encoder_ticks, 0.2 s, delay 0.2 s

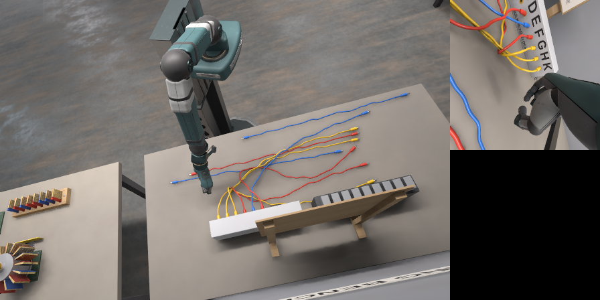R joints 85 60 107 -23 -44, 99 -538 890, -40 -16 -90, 63 -76 -15, 6, tips 18 32 107, 18 63 108, 6 43 74. Torso joints 817. Base. Camera 500 -801 2004, -28 37 -89, 95 27 -18
3010,2732,3263,1788,1549,6,18,32,107,18,63,108,6,43,74,817,0,0,2048

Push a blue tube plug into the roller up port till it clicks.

3083,2755,3278,1698,1644,6,18,32,107,17,63,108,6,44,74,817,0,0,2048
